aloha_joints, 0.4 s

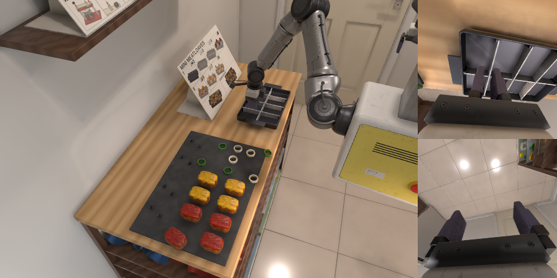R joints 104 8 -89 65 -79 98 -121, 598 5 300, 0 0 -100, 0 100 0, 94. L joints 128 21 130 119 69 29 -20, 277 558 74, 0 0 -100, 100 7 0, 16. Torso joints 412. Base. Camera -783 178 992, 60 36 -72, 47 -88 -5
[2.238, 0.370, 2.268, 2.082, 1.208, 0.514, -0.356, 0.17, 1.813, 0.135, -1.555, 1.141, -1.371, 1.713, -2.119, 1.00, 0.412, 0.000, 0.000, 0.000]

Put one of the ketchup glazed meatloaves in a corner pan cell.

[2.432, 0.460, 2.101, 2.248, 1.227, 0.431, -0.623, 0.72, 1.813, 0.135, -1.555, 1.141, -1.371, 1.714, -2.119, 1.00, 0.412, 0.000, 0.000, 0.000]
